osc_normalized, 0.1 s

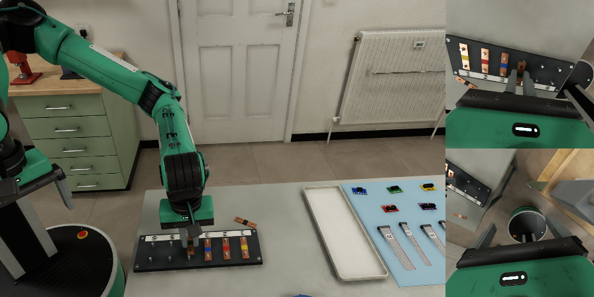R 547 17 221, 0 0 -100, 0 -100 0, 110. L 677 249 49, 0 0 -100, -68 -73 0, 14. Camera 1023 -22 621, -54 61 -58, 75 66 -1

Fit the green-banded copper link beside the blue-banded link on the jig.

[0.000, 0.000, 0.000, 0.000, 0.000, 0.000, -1.00, -0.003, -0.011, -0.013, 0.000, -0.004, -0.015, 0.99]
